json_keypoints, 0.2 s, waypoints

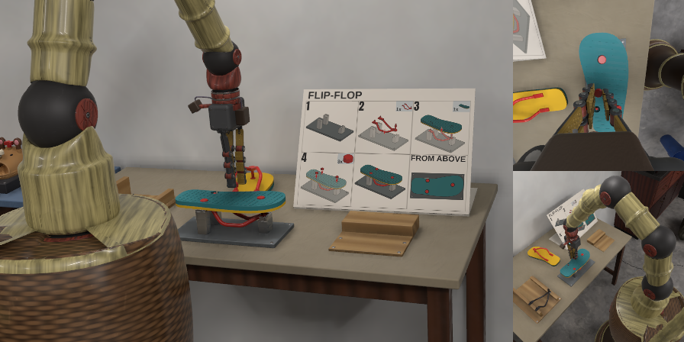R 532 -215 130, -1 0 -100, -95 31 1, 16. Camera -1309 -463 723, 95 10 -30, 8 -99 -8
{"arm": {"points": [532.9, -214.7, 249.8, 549.0, -220.6, 129.7, 515.1, -209.7, 129.9]}}

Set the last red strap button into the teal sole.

{"arm": {"points": [549.0, -180.0, 249.0, 562.5, -183.8, 128.9, 534.8, -174.9, 129.1]}}
